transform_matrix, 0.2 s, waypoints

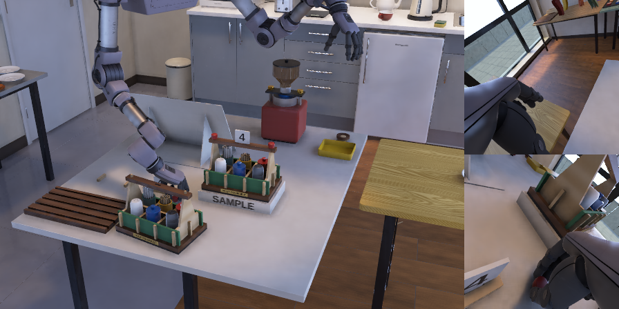R 305 -231 18, 0 0 -100, 60 80 0, 14, tips 15 32 124, 22 59 125, 5 63 125, -11 40 65, -27 38 59. L 573 328 477, -9 -16 -98, -98 16 7, 96, tips 15 12 123, 26 -105 124, 5 -106 125, -16 -106 122, -40 -102 103. Base. Camera 1568 -1213 966, -63 64 -44, 71 70 -1
right matrix: -0.799 0.602 0.004 0.305 0.602 0.799 0.000 -0.231 -0.003 0.003 -1.000 0.018; gripper: 0.014; thumb: 0.015 0.032 0.124; index: 0.022 0.059 0.125; middle: 0.005 0.063 0.125; ring: -0.011 0.040 0.065; little: -0.027 0.038 0.059
left matrix: -0.149 -0.985 -0.091 0.573 -0.974 0.162 -0.157 0.328 0.169 0.066 -0.983 0.477; gripper: 0.096; thumb: 0.015 0.012 0.123; index: 0.026 -0.105 0.124; middle: 0.005 -0.106 0.125; ring: -0.016 -0.106 0.122; little: -0.040 -0.102 0.103
base: 0.000 0.000 0.000

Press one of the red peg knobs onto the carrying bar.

right matrix: -0.799 0.602 0.005 0.305 0.602 0.799 0.000 -0.231 -0.003 0.003 -1.000 0.020; gripper: 0.000; thumb: 0.019 0.062 0.111; index: 0.021 0.046 0.119; middle: 0.005 0.049 0.118; ring: -0.011 0.040 0.062; little: -0.027 0.038 0.057
left matrix: -0.149 -0.985 -0.091 0.573 -0.974 0.162 -0.157 0.328 0.169 0.066 -0.983 0.478
